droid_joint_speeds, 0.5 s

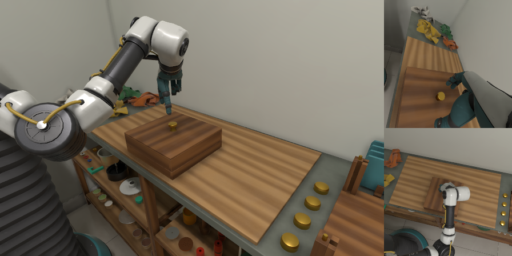R joints 30 50 101 81 -96 -37, 477 -375 210, 0 0 -100, 56 83 0, 78, tips 14 0 125, 24 93 125, 6 93 125, -9 40 66, -21 39 59. Torso joints 352. Base. Camera 62 -881 456, 64 62 -45, 68 -73 -3

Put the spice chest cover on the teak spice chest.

done
